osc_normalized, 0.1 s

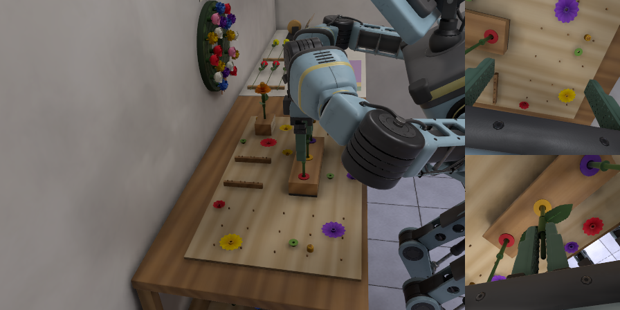R 457 2 957, 0 0 -100, -49 -87 0, 10. L 438 221 1043, 0 -1 -100, 0 100 -1, 110. Base. Camera 332 1062 1545, 28 -80 -53, -96 -26 -10

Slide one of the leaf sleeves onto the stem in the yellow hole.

[-0.001, 0.000, -0.004, 0.000, 0.000, 0.000, 0.87, 0.000, 0.000, 0.000, 0.000, 0.000, 0.000, -1.00, 0.000, 0.000, 0.000]
